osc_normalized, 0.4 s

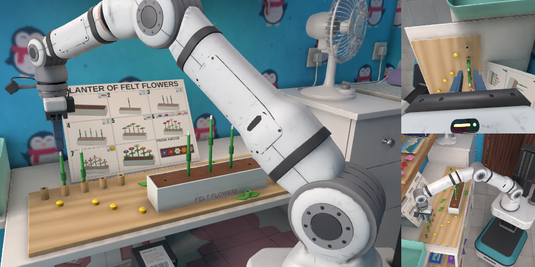R 609 -388 164, 0 0 -100, 42 -91 0, 24. Base. Camera 269 420 454, -2 -95 -31, -100 2 1

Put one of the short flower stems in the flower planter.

[0.000, -0.005, -0.108, 0.000, 0.000, 0.000, 0.57, 0.000, 0.000, 0.000]
